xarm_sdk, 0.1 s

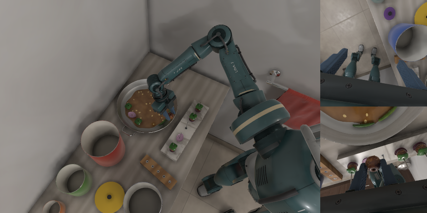R 237 -470 133, -20 37 -91, -89 -45 1, 30. L 480 -11 302, 0 0 -100, 0 -100 0, 110. Base. Camera 474 -89 1083, -20 -41 -89, -91 42 1
right.set_servo_cartesian([237.4, -470.2, 132.6, 179.1, 24.6, -63.5])
right.set_gripper_position(235)
left.set_servo_cartesian([480.4, -11.4, 302.4, -179.9, 0.1, 0.1])
left.set_gripper_position(850)
base.move(0.0, 0.0, 0.0)

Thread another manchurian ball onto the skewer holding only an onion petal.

right.set_servo_cartesian([246.1, -427.0, 146.6, 179.8, 24.8, -59.7])
right.set_gripper_position(226)
left.set_servo_cartesian([480.4, -11.5, 302.4, -180.0, 0.0, 0.1])
base.move(0.0, 0.3, 0.0)
